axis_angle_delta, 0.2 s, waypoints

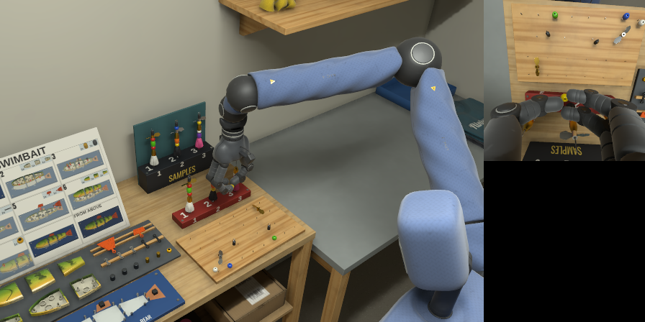R 743 -10 989, 0 0 -100, -7 100 0, 0, tips 0 -13 158, 15 12 160, -15 5 158. Base. Camera -211 671 1937, 65 -49 -59, -57 -82 5

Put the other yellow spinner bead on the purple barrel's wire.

position: 2.1 -1.8 3.8; rotation: -0.27 0.33 0.90 0.5; thumb: 0.0 0.4 -0.2; index: 0.0 -0.4 -0.2; middle: 0.0 0.1 0.0
base: -0.1 0.1 0.0
